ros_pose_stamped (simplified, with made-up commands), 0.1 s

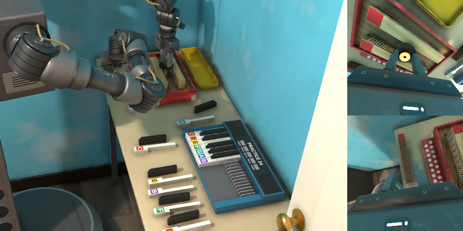R 416 151 130, 9 64 -76, 99 -14 0, 46. L 636 135 106, 0 0 -100, 19 -98 0, 36. Base. Camera -70 -1461 1223, 33 71 -62, 92 -40 4
right_pose: {position: {x: 0.4156, y: 0.1508, z: 0.1298}, orientation: {x: -0.709, y: -0.616, z: -0.260, w: 0.226}}
right_gripper: {position: 0.0458}
left_pose: {position: {x: 0.6359, y: 0.1355, z: 0.1055}, orientation: {x: 0.995, y: 0.095, z: -0.002, w: 0.001}}
left_gripper: {position: 0.0355}
base: {forward: 0.0000, left: 0.0000, turn_left: 0.000}

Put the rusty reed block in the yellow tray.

right_pose: {position: {x: 0.4156, y: 0.1509, z: 0.1300}, orientation: {x: -0.709, y: -0.615, z: -0.261, w: 0.226}}
left_pose: {position: {x: 0.6361, y: 0.1355, z: 0.1053}, orientation: {x: 0.944, y: 0.329, z: -0.002, w: 0.002}}
